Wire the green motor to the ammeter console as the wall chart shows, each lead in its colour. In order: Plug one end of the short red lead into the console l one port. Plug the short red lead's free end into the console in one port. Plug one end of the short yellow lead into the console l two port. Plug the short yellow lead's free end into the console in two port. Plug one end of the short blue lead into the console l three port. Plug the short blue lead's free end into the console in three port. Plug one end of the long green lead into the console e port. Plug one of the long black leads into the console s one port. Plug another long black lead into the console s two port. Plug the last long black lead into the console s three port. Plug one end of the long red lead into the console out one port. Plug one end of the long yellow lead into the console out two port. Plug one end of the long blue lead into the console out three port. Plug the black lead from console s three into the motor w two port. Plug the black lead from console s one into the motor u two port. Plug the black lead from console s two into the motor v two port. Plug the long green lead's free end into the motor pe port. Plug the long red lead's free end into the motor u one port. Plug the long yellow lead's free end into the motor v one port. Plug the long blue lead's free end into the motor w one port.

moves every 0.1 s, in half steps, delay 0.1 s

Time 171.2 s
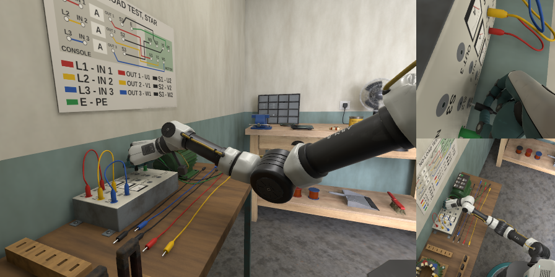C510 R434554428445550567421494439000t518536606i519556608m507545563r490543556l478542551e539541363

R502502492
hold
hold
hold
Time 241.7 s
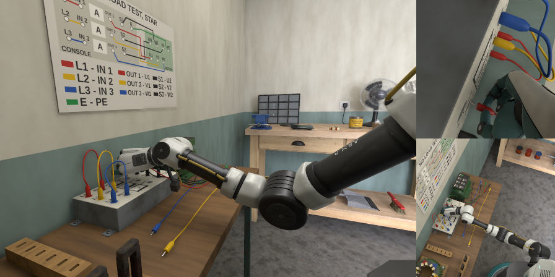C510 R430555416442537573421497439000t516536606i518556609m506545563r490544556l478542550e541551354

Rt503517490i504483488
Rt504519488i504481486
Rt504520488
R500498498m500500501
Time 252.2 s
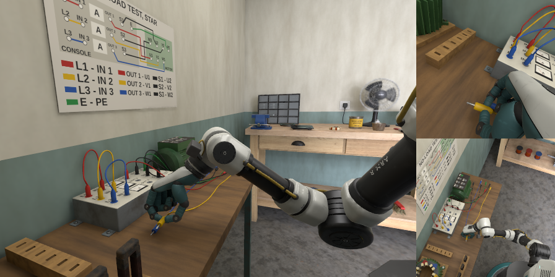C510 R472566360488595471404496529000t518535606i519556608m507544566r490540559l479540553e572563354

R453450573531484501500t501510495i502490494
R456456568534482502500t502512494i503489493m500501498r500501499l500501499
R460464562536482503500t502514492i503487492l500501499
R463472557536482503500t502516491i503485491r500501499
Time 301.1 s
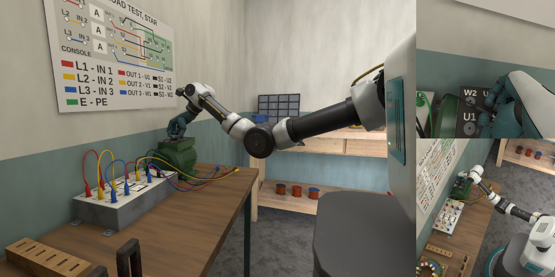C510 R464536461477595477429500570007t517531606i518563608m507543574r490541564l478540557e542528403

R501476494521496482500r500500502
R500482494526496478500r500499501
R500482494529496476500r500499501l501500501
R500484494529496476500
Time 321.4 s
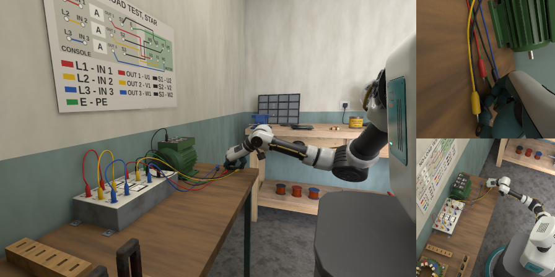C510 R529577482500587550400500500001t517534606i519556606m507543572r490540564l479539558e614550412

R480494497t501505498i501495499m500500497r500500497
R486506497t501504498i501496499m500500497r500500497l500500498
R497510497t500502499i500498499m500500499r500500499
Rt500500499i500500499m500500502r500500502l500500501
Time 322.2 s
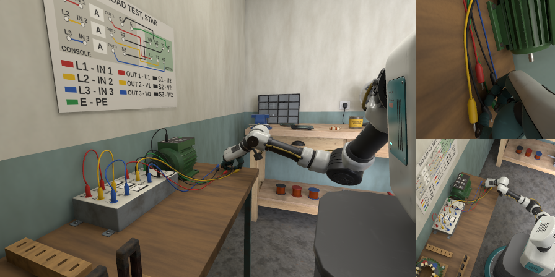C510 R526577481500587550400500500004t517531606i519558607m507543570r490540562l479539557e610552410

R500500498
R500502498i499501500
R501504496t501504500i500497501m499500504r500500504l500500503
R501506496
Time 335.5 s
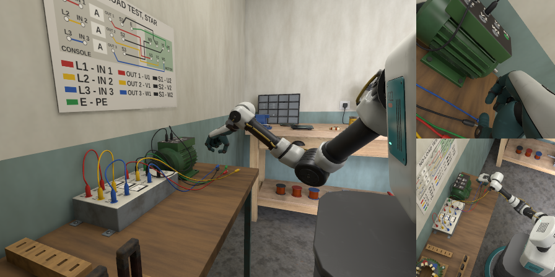C510 R509556473499597524410489542007t517531606i518563608m506544574r490540566l479539559e584553409

R506532518531484477500
R501532519529486476500
R496530517526486478500
R494522515520490484500
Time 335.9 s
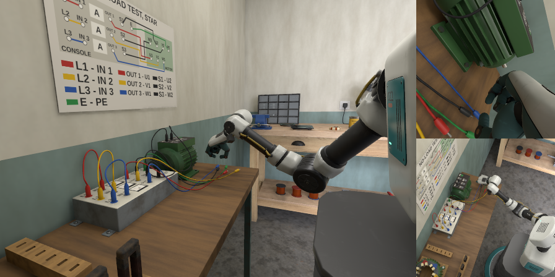C510 R510563477510591540405496532007t517531606i518563608m506544574r490540566l479539559e581555405

R498514510515494489500
R499504504
R500498500502498499500
hold
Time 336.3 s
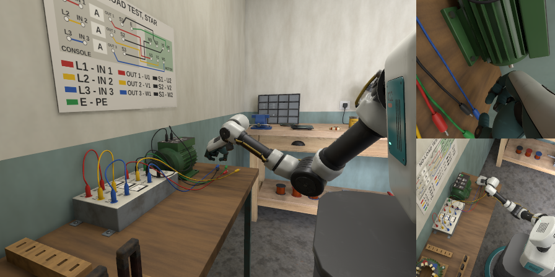C510 R510566480514586549404500528007t517531606i518563608m506544574r490540566l479539559e578557403

hold
hold
R501508496
R503522497502498500500
R503536495500496500500
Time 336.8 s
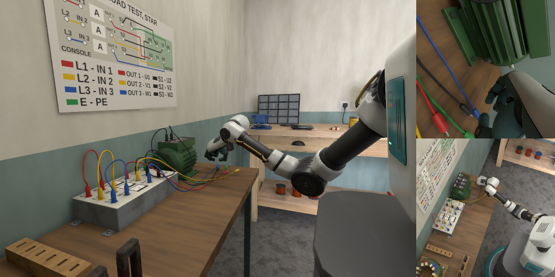C510 R510567480514586549404500527007t517531606i518563608m506544574r490540566l479539559e579557403

R503542495500496500500
R503540497
R501530496
R501518496
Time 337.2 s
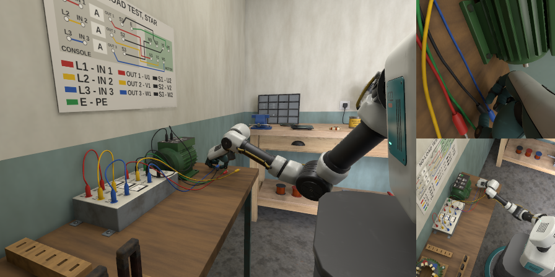C510 R510576479513586549403500525007t517531606i518563608m506544574r490540566l479539559e582560400

R501514496t501504500i501495500
R500510498
R501510496t500504500
R503510497i500501500
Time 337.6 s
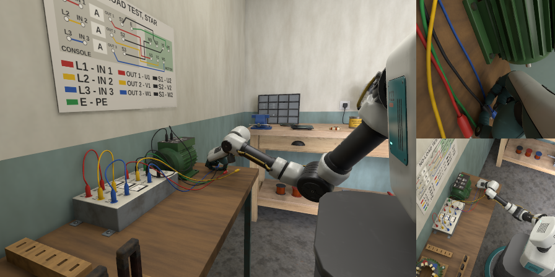C510 R510577480512586550403498525003t518534606i518561608m506544574r490540566l479539559e582560400

Rt500502500i500501500
hold
Rt500498499i500498500
Rt501501498i501495499m500500498r500500499l500500499
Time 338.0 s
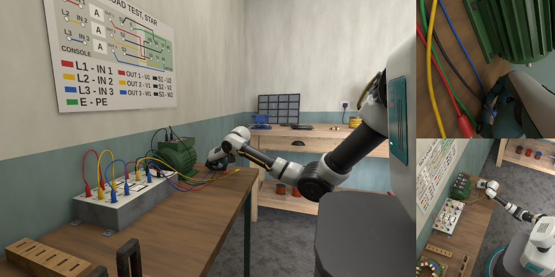C510 R510577480512586550403498525001t518536606i518562607m506544574r490540566l479539559e582560400

Rt501505496i502492497m500500497r500500497l500500497
Rt501507496i502490496m500500497l501500497
Rt501506497m500500497r500500497
Rm500500497r500500497l501501498
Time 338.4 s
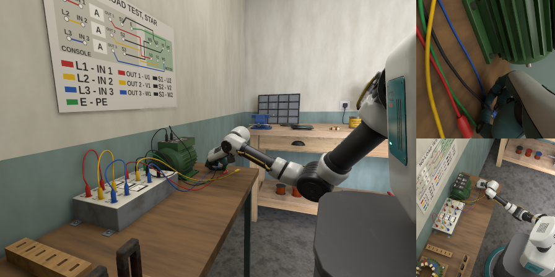C510 R509577480512586550403498526000t518537604i518560606m506544571r490540563l479539557e582560400

R505506495t501510495i502487494m500500497l500500498
R505500495t501511494i502486493m500500497r500500497l500500498
R503484495m500500497r500500497l500500498
R501464494496500501500t502512494i503486493m500500497l500501498
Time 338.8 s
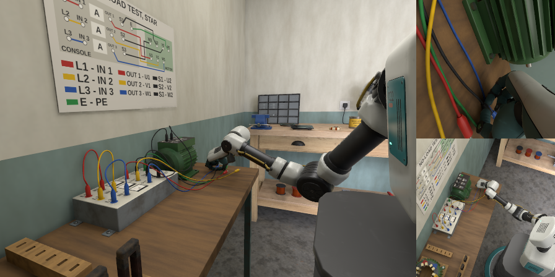C510 R510577479512586549403499526000t518537605i518560607m507544567r491540560l479539554e582560400

R496438493492504506500i503486492m500500497r499501498l500501498
R492420490485508511500t501513493i503486492m500500497
R486412488478512515500
R482408489472514520500t501514492i502486492m500501499r500501499l500501499
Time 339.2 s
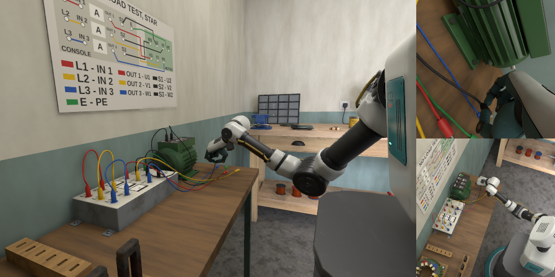C510 R509565478509590542404496529000t518537606i518559607m507544564r490541557l479541552e580557403

R478412488470516521500
R478416488470516521500
R474422489470516521500r500501499
R472428489472516522500
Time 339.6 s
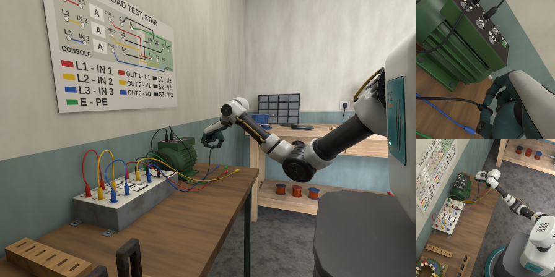C510 R503547475497598519410489543000t517537606i520558608m507545563r490542557l478541551e573546412

R469436490472516522500
R469442492472514522500t501510494i500490494m500500499r500501499
R467448494470514519500t501506497i499494497l500501499
R465452493470516521500i500494497
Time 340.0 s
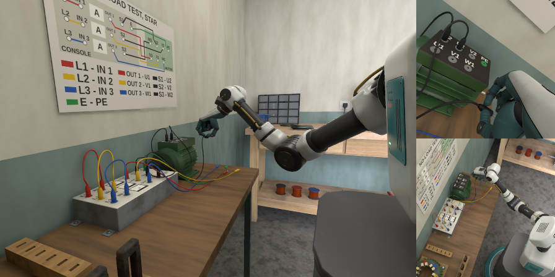C510 R496536473485599503416486553000t517537606i518558608m507545563r490543556l478542551e569541414

R461458492472516522500
R458466494472516522500
R456472495472516522500
R455476497472516522500
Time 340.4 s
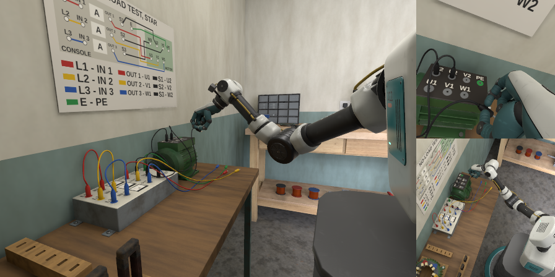C510 R488529472470594485425487565000t517536606i518558608m507545562r490543555l478542550e564535416

R453482497472516522500
R451488498472514522500
R449496498472514522500
R447500499472516522500
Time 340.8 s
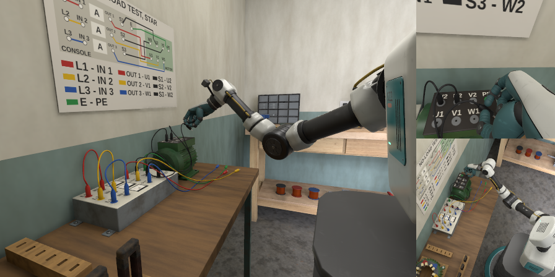C510 R477526472454583470435490575000t517536606i518558608m507545562r490543555l478542550e560532415

R446506501472516520500
R446508501474516520500
R455510499479512518500
R467506498485508513500t501508496i501492497
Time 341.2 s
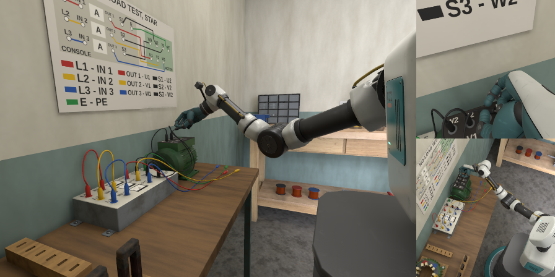C510 R465527472439569461444497583000t517536606i518558608m507545562r490543555l478542550e555530413

R482502498492504506500t501507496i501493497
hold
R501498496500502500500t502509496i502491495
R501496496t502507497i502493496
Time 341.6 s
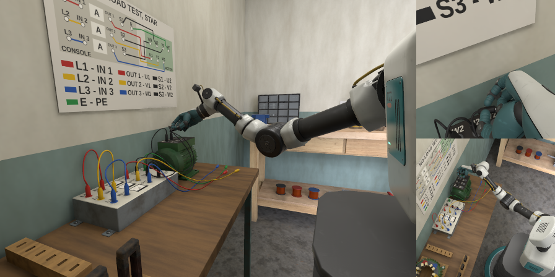C510 R462528472435564459446499584000t517537606i518559609m507545562r490543555l478542550e553529412

Ri502492495
R501494496
R501488496t501508496i501491494
R505482497t501509495i501489493
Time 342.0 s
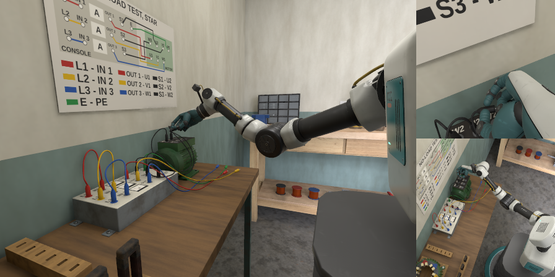C510 R462528472435564459447500585000t518537606i519559609m507545562r490543555l478542550e553529412

R518480494502496499500t502510495
R537486491505492495500
R561502486508488494500t501507496i502492495
R580518483513484491500t500507496
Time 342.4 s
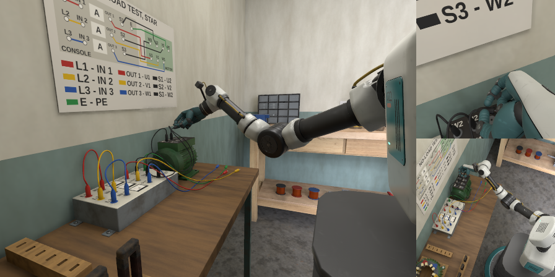C510 R468526471439567459443498582000t519536606i518558608m507545562r490543555l478542550e558531414

R593534482513480489500t500509495i502492495
R593540482515478487500t501510494i502490494
R590546485515476487500t501512493i502489493
R587552489516472485500t501513492i502488493
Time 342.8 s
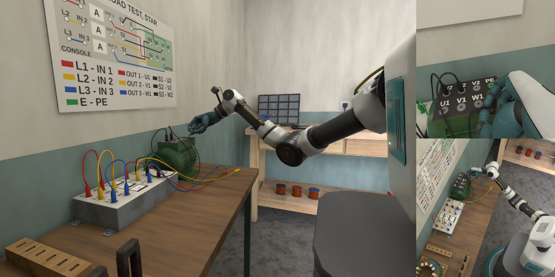C510 R487535468451577459431495573000t518536606i520558608m507545562r490543555l478542550e577539418

R580558493516472485500t501515491i501486492
R571564497518472484500t501513492i500488493
R559568502518472484500t501507497i498494497
R550572506518472484500t501509496i498493497
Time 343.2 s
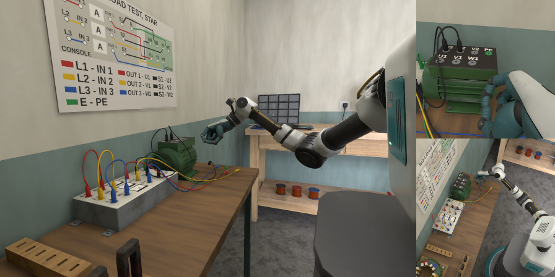C510 R501547468465585460419495559000t518542603i523551605m507545562r490543555l478542550e589541420

R536576513520472484500t500500503i497499503m500499512r500497511l501497509
R524576518520472484500t501497502i499502502
R512570519515476487500t502504498i501495498m500500508r500498507l501498506
R504540509508486492500t502512493i502489492m500501498r500501498l500500499
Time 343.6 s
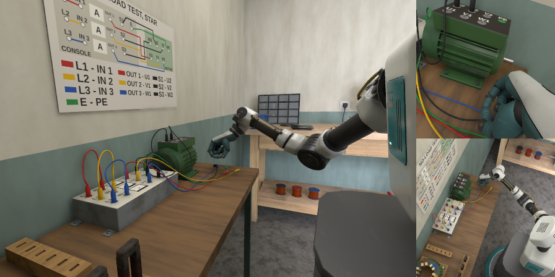C510 R509564471482593467409498542000t517540606i519553608m507543573r490540565l479539558e591542420

R501510502505496497500t502514491i502487491m500500497r500500497l501500497
Rt501509495i501491495m500500497r500500497
Rt501505498i500495498m500500497r500500497l501501498
R501496496t501500500i499500500m500500497l500500498
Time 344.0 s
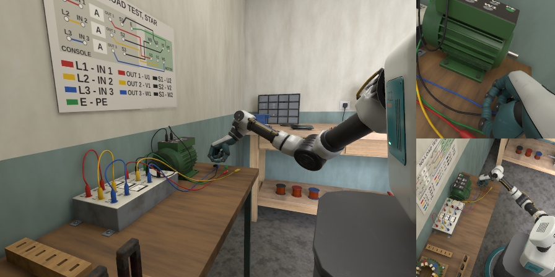C510 R509567472486594469408498538000t517542605i520551607m507544569r490540561l479540555e588542419

Rm500500497r500500497l500500498
Rr500501498l500501499
R500496498502500500500t500500499i500500499r499501500
R502494500507498498500t500497500i500504500m500500502r500500502l500500501
R501494504514496495500t500491502i499509500r500499504l500500503
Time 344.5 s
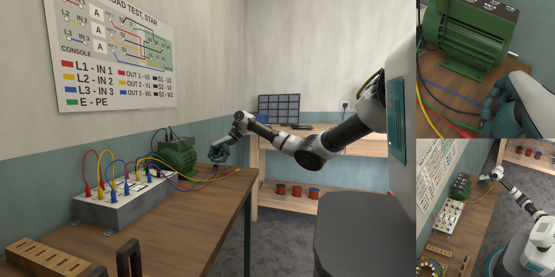C510 R509567472486594469408498538000t517541606i519553608m507544566r490541559l479541553e588542419

R500492508524492494500t500489502i499511501m499500507l500499504
R499494512531490493500t500492501
R501494515535488492500i499503500m500500505r500500502
R500494516537488491500m500500502r500500502l500500502
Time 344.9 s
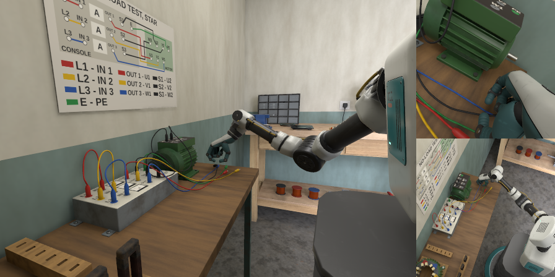C510 R509567475491598483406497533008t517531607i518563608m506544572r490540563l479540557e586543418

R500492516537488491500r500500502
R501492515537488491500r500500502
R501494515537488491500t500501500l500499501
R500494516537488491500
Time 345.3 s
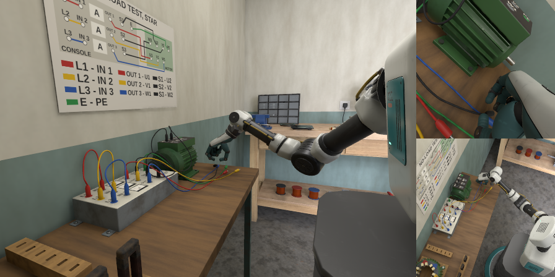C510 R509566480497600508403496524009t517530607i518564608m506544574r490540565l478540559e584545416

R500494516537488491500
R499494514537488491500
R501494513535490490500
R500494510531492491500
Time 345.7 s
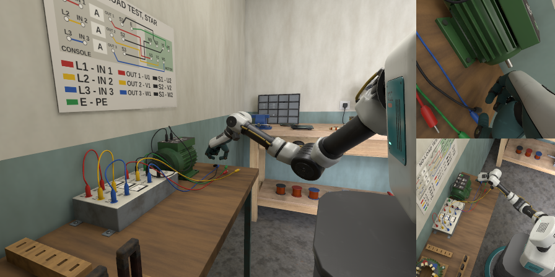C510 R510566485502594534401497515008t517531607i518564608m506544574r490540566l478539560e583549413

R502494509524494494500
R500496506515494498500
hold
R500496498
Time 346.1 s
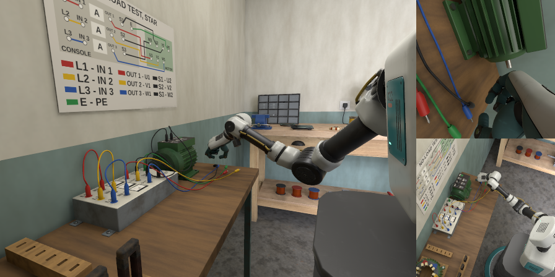C510 R510565488504587549400500509008t517531607i518564608m506544574r490540566l478539560e582551410

hold
hold
R499500498497496495500t500499500i500501500
R496504501493492488500
R493506502486486482500
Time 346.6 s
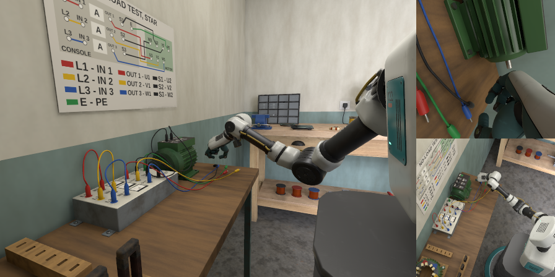C510 R509566488505587549400502507008t517531607i518564608m506544574r490540566l478539560e580550411

R491508504483482477500
R489510503482478475500
R487510503482478475500
R489510503482478475500
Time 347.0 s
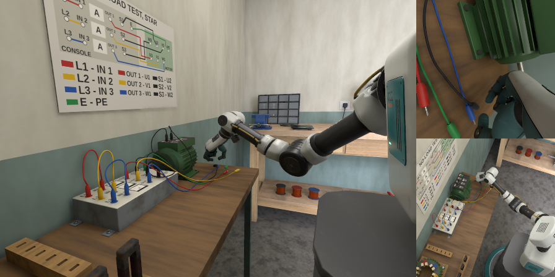C510 R508568489512591541401516495009t517530607i518565608m506544574r490540566l478539560e571543413

R491510502481478477500
R494510499484482482500
R501512496491488487500
R508514494496494493500
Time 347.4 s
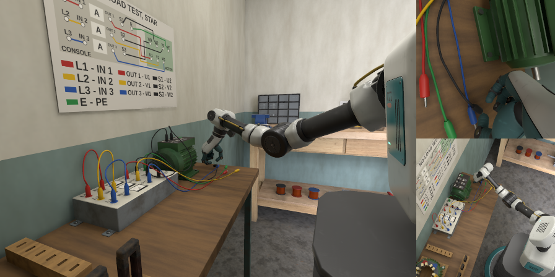C510 R506571490522593531407529477009t517530607i518565608m506544574r490540566l478539560e558528416

R512514493
R512510493
R510508492
R505502495
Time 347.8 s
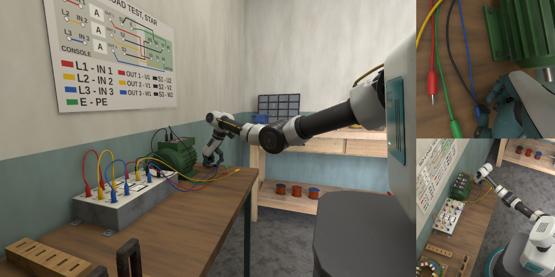C510 R508575489524593530409532474009t517530607i518565608m506544574r490540566l478539560e557528416

hold
hold
Rt500505500i500496500
hold
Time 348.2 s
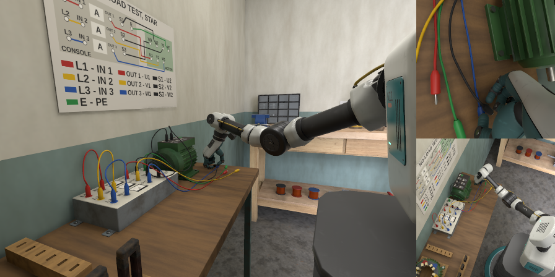C510 R508576489524593530409532474009t517530607i518565608m506544574r490540566l478539560e558529416

Ri500496500
R501498496i501495500
hold
Rt500502500i500500499
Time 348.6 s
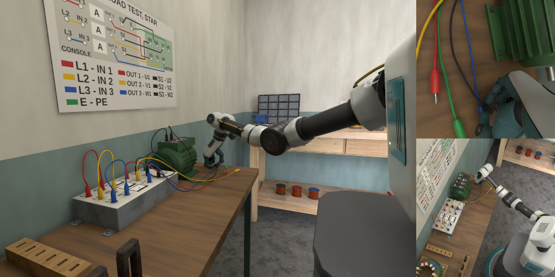C510 R508576489524593530409532474003t517534607i518560608m506544574r490540566l478539560e558529416

Rt500500499i500498499
Rt501504497i501494497m500500498r500501498l501501498
Rt502507495i502490495m500500497r500500497
Rt502509495m500500497l501500497
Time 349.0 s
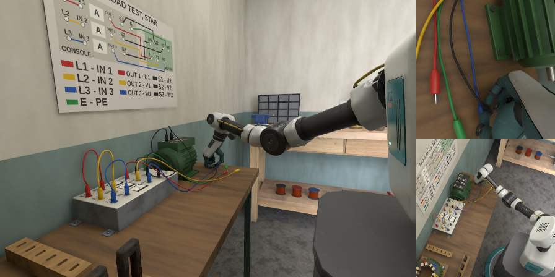C510 R508576489524593530409532474001t517534605i519558607m506544573r490540565l479539559e558528416

Rt501509497i501491496m500500497r500500497l501500497
Rm500500497r500500497
Rm500500497l500500498
Ri502491495m500500497r500500497l500500498
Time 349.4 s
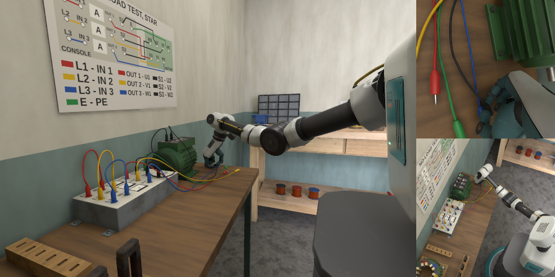C510 R508576489524593530409532474000t518536605i518557608m506544569r491540561l479540556e558529416

R503496497m500500497l500500498
hold
Rm500500497r499501498l500501498
hold
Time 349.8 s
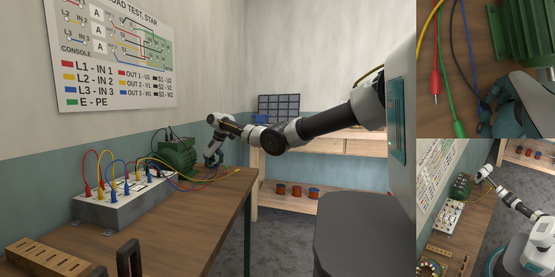C510 R508576489524593529409532474000t518536605i519557608m506544565r491540558l479540553e558529416

hold
Rm500501499r500501499l500501499
R503496495
hold
Ri501490494r500501499
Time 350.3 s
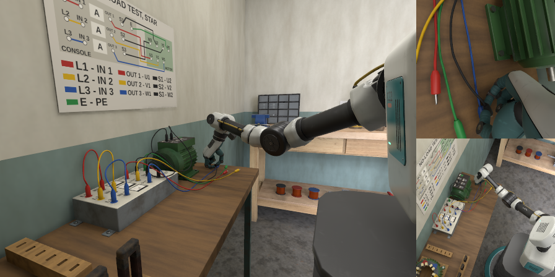C510 R508576488524593530409532474000t518536605i519557608m506544563r490541557l478541552e558529416

hold
hold
hold
R501490496t502511495i503487491r500501500
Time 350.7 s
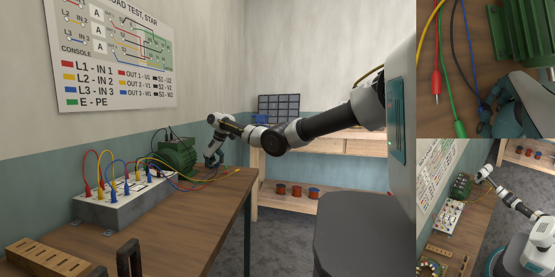C510 R508576488524593530409532474000t517536605i518557608m506545563r490542556l478542551e558529416

R501482496t502512495i503486491
R501468496500502502500t502513494i504485490
R501458496497506503500i503485490
R498450493492512506500
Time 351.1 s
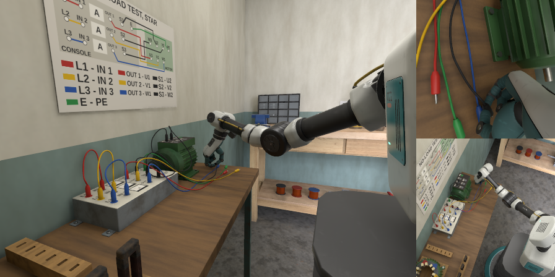C510 R508573488524593529409531475000t518536605i519556608m506545563r490543556l478542551e558529416

R496448491487518509500
R495446488483524512500
R495446486480526514500
R491446485478528515500
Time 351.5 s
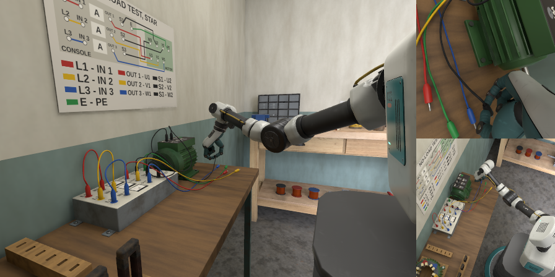C510 R507564487521596519404524483000t518536605i519556608m506545563r490543556l478542551e559526418

R491448485477528517500
R491448487479528518500
R491450487480528516500
R487452485478528515500
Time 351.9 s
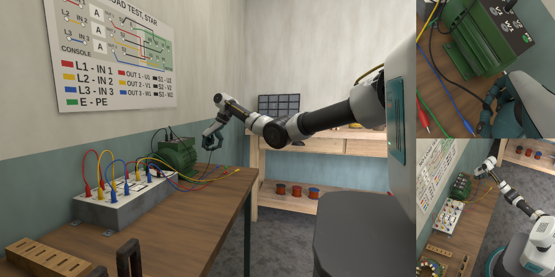C510 R504553484510599499401510502000t518536605i519556608m506545563r490543556l478542551e562524421

R487452485478528515500
R485452486478528515500
R485454486480528516500
R483456487480528516500
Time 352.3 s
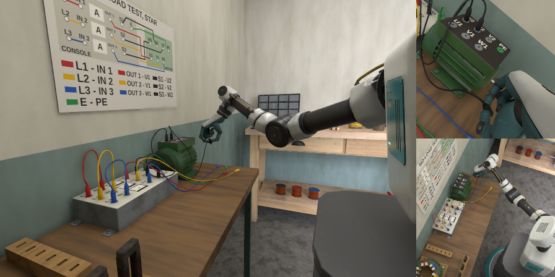C510 R501545481499599484402503519000t518536605i519556608m506545563r490543556l478542551e564523422

R483458487480528516500
R479458486477530517500
R477460484477530517500
R473462485480528516500
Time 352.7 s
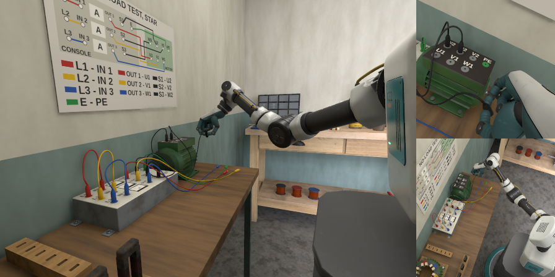C510 R497537479484594471408496539000t518536605i519556608m506545563r490543556l478542551e566524423

R470464486480528516500
R467468486480528516500
R465472485478528515500
R458476486480528516500
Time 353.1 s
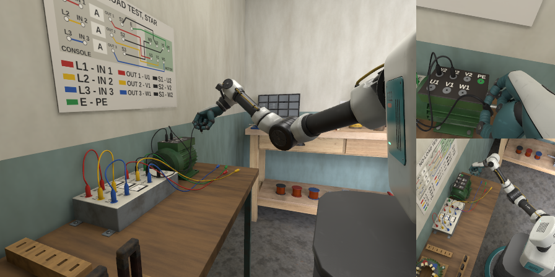C510 R490530476467587463418494557000t518536605i519556608m506545563r490543556l478542551e567526422

R454478487480528516500
R444486486479528518500
R435492488480528516500
R427504488480526514500
